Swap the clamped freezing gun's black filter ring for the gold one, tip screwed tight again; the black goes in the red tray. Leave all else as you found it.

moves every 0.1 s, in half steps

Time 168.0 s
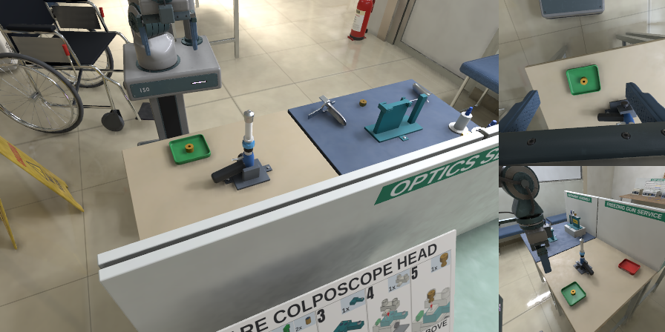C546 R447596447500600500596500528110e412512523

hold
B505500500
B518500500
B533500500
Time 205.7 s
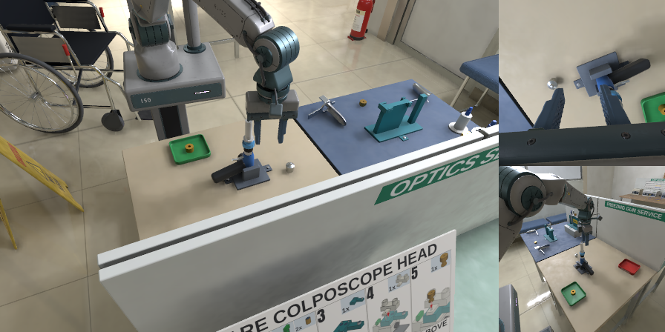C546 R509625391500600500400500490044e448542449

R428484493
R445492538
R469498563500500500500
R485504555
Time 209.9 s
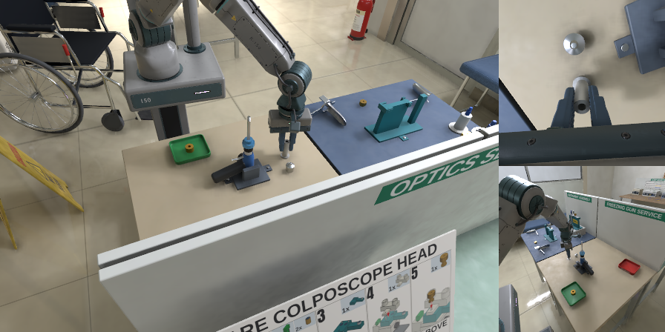C546 R527658421500600500400500490022e462548451

hold
R500500500
hold
hold
R499468497491500500500
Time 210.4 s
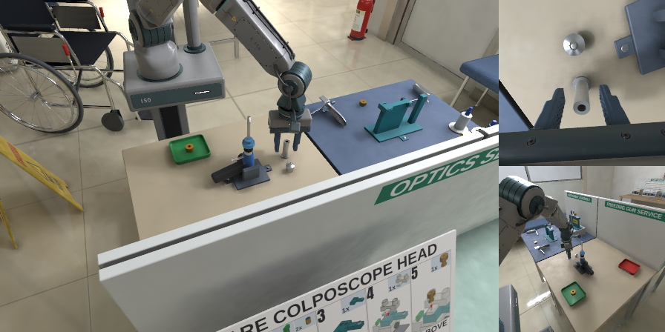C546 R527658421500600500400500490044e462549451

R495434496483500499508
R477410492472500498500
R451410486466500497500
R421426481464500496500
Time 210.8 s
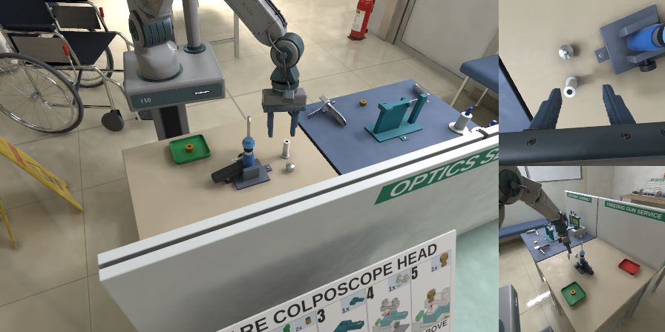C546 R520640418502598479400500490052e456536462

R402444478466500497500
R396460467466500497500
R407466454466500497500
R439476441470500497500
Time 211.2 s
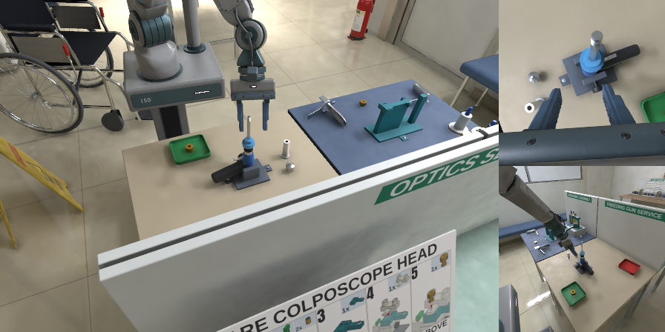C546 R500632411505590456400500490052e446523476

R472486436477500498500
R496496456487500500500
hold
hold
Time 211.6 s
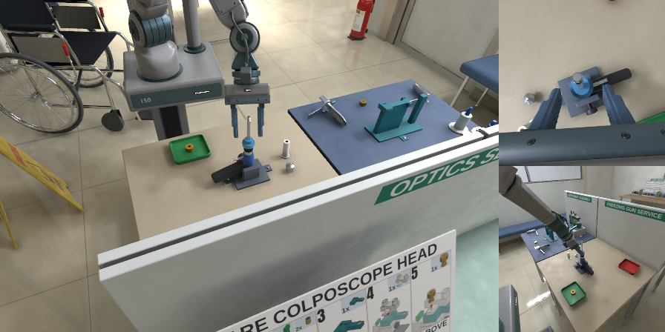C546 R499631403505586449400500490052e446523477

hold
R500508491
R501514485
R500516482
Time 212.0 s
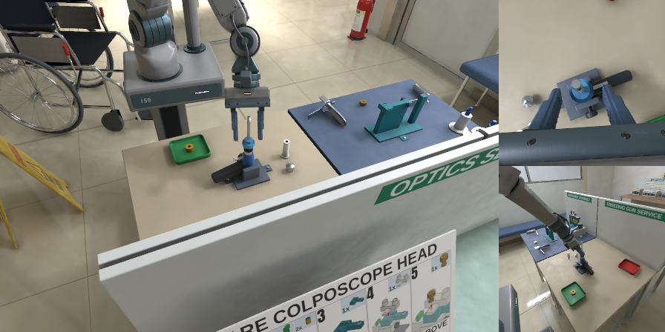C546 R499633401505586449400500490052e447524475

R501510485
hold
hold
R500500500
R500500500500500500460
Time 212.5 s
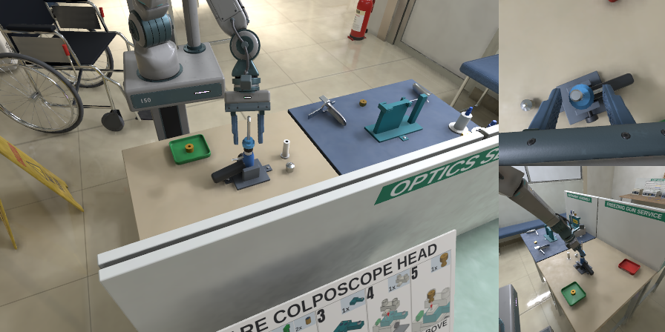C546 R499634400505586449400500490052e448525474

R500500500500500500460
R500500500500500500460
R500500500500500500490
R500500500500500500490
R500500500500500500490
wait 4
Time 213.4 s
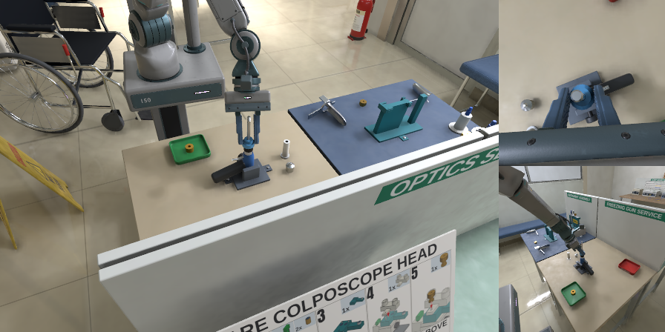C546 R499634400505586449400500490030e448525474

R500470500
R500436500
R498410499
R500402500
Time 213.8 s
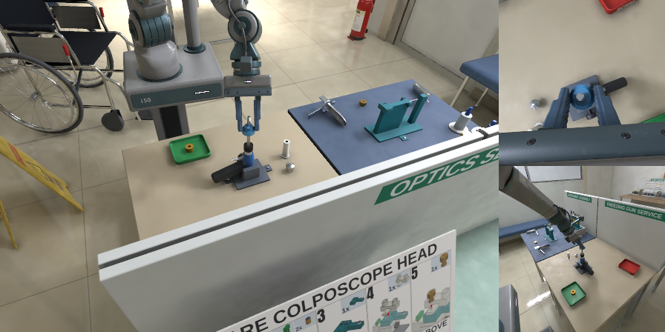C546 R499620400505586449400500490030e443522477

R500408500500500500500
R500422500
R501454498
hold
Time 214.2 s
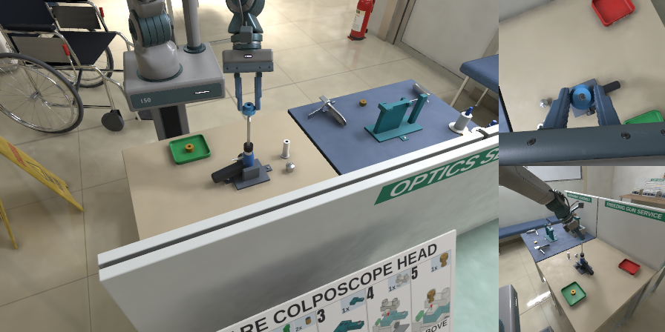C546 R499607400505586449400500490030e437519482

hold
hold
R514502526
R532506555
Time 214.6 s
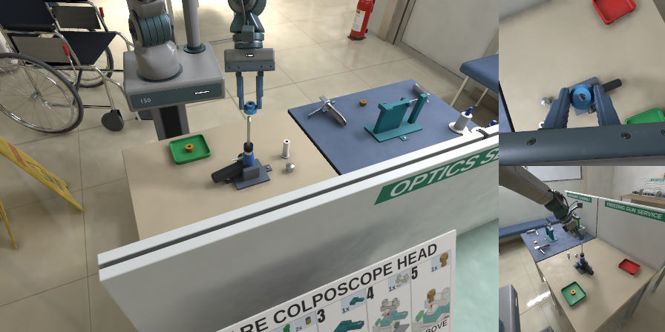C546 R501608403505586449400500490030e437518483

R546524577
R549548580
R545576570e547512504
R538592560
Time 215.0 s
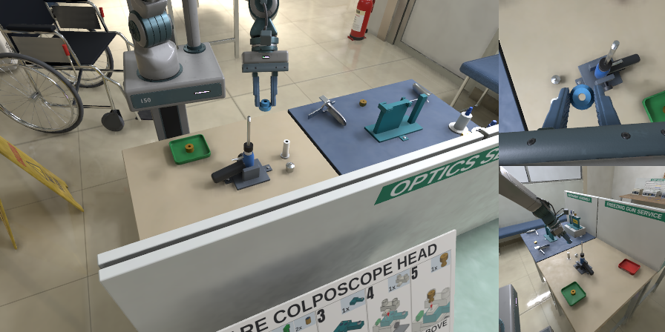C546 R510619418505586449400500490030e443519485

R532600555
R529600551
R528602548
R528604548
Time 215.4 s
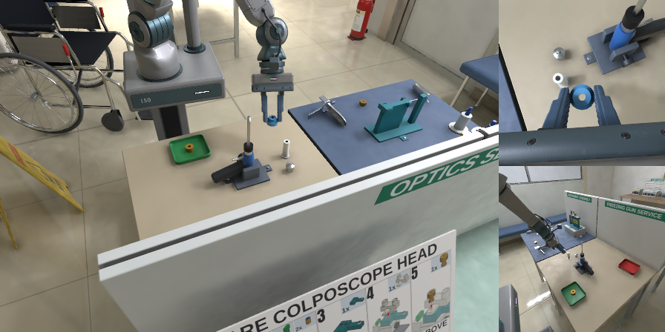C546 R517640429505586449400500490030e457525483

R523604540
R517602530500500500500
R508586517
R501562507
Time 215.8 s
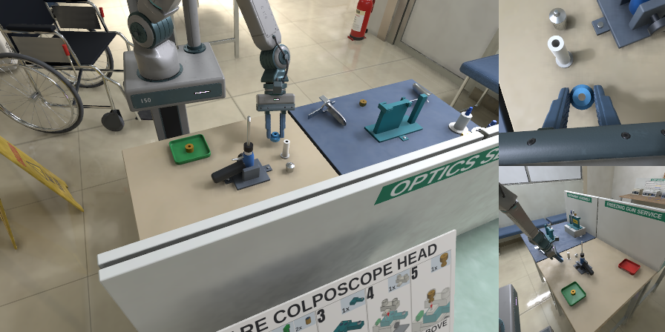C546 R520660434505586449400500490030e472535482

R499534502
R500516500500500500522
R501506498
hold
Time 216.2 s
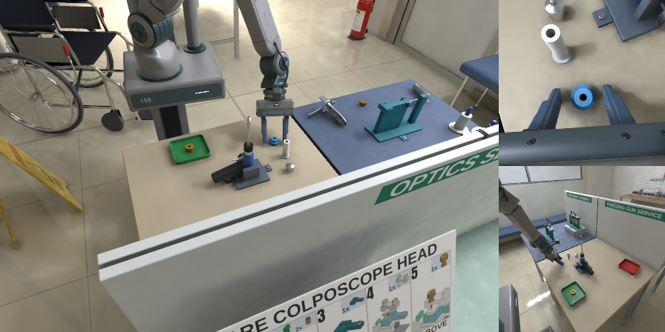C546 R520663434505586449400500490052e476538482

hold
hold
hold
R500472500
R496444498500500500492
